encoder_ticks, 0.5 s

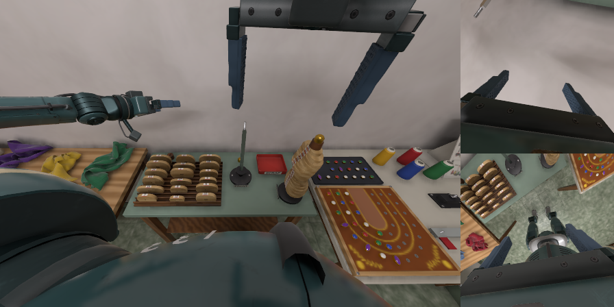R joints 134 13 -85 97 -45 98 -91, 288 15 1340, 0 0 -100, 0 -100 0, 110. L joints 16 104 -34 117 55 0 -115, 500 394 1159, 88 -31 -37, 15 91 -39, 110. Torso joints 503. Base. Head 18 46. Camera 106 26 1432, 66 22 -72, 32 -95 0
3572,2197,1083,3150,1534,3162,1014,110,2233,3233,1657,3375,2678,2043,736,110,503,0,0,2048,2258,2573

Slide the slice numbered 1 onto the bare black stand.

3572,2196,1083,3150,1534,3163,1014,110,2269,3037,1661,3298,2766,1627,987,110,503,0,0,2048,2258,2572
